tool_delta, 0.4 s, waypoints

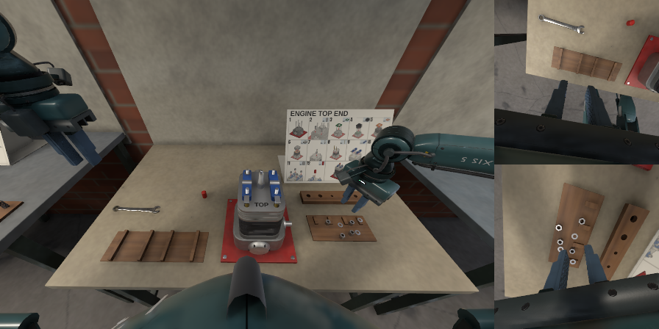R 300 400 284, 1 100 1, -48 0 88, 25. L -332 211 261, 0 100 -1, 100 0 0, 29. Base. Head 0 41. Camera 528, 0 66 75, 100 0 0

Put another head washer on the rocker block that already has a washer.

R485489587500500500500 L500500500
